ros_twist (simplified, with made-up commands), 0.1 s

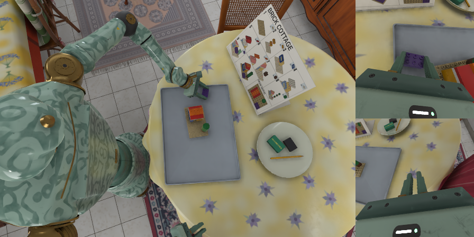R 468 -292 159, 72 26 -64, 35 -94 1, 12. L 558 304 31, 75 -22 -63, -27 -96 1, 46. Base. Camera 384 -83 1039, 2 25 -97, 100 -6 1

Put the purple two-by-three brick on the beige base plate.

right_twist: {linear: {x: 0.000, y: 0.000, z: 0.000}, angular: {x: 0.00, y: 0.00, z: 0.00}}
right_gripper: {position: 0.012}
left_twist: {linear: {x: -0.006, y: -0.021, z: 0.181}, angular: {x: 0.00, y: -0.02, z: 0.06}}
left_gripper: {position: 0.036}
cmd_vel: {linear: {x: 0.000, y: 0.000}, angular: {z: 0.00}}
